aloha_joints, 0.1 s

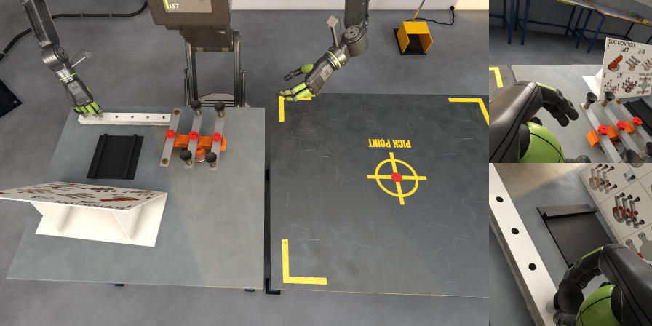R joints 44 96 -81 114 98 -20 -29, 339 -392 66, 0 0 -100, 83 56 0, 22, tips 15 27 124, 24 63 125, 7 64 125, -10 40 62, -21 39 56. L joints 67 94 -73 102 151 -51 -9, 405 335 294, -13 -81 -57, -99 16 0, 44, tips 15 -17 124, 24 -76 125, 7 -76 125, -10 -40 66, -21 -39 60. Torso joints 412. Base. Camera 1013 252 965, -45 -4 -89, -4 100 -3
[1.168, 1.646, -1.283, 1.775, 2.629, -0.887, -0.150, 0.46, 0.015, -0.017, 0.124, 0.024, -0.076, 0.125, 0.007, -0.076, 0.125, -0.010, -0.040, 0.066, -0.021, -0.039, 0.060, 0.769, 1.675, -1.409, 1.995, 1.713, -0.347, -0.499, 0.23, 0.015, 0.027, 0.124, 0.024, 0.063, 0.125, 0.007, 0.064, 0.125, -0.010, 0.040, 0.062, -0.021, 0.039, 0.056, 0.412, 0.000, 0.000, 0.000]

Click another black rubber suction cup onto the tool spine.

[1.168, 1.646, -1.283, 1.775, 2.629, -0.887, -0.150, 0.46, 0.015, -0.018, 0.124, 0.024, -0.076, 0.125, 0.007, -0.077, 0.125, -0.010, -0.040, 0.066, -0.021, -0.039, 0.060, 0.770, 1.678, -1.407, 1.999, 1.711, -0.353, -0.495, 0.07, 0.016, 0.040, 0.120, 0.023, 0.054, 0.123, 0.006, 0.055, 0.122, -0.010, 0.040, 0.059, -0.021, 0.039, 0.054, 0.412, 0.000, 0.000, 0.000]
